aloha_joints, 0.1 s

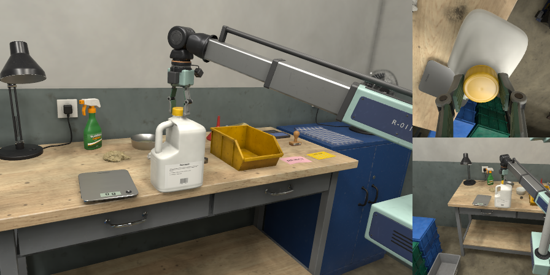R joints -35 105 185 185 0 -104 97, 707 459 264, 0 0 -100, -88 -47 0, 46. Torso joints 693. Base. Camera -267 886 481, 84 -46 -27, -46 -88 6
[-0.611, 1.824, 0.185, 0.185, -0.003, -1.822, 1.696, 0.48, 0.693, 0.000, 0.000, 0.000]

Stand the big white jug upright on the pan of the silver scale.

[-0.611, 1.810, 0.183, 0.183, -0.003, -1.809, 1.842, 0.38, 0.692, 0.000, 0.000, 0.000]
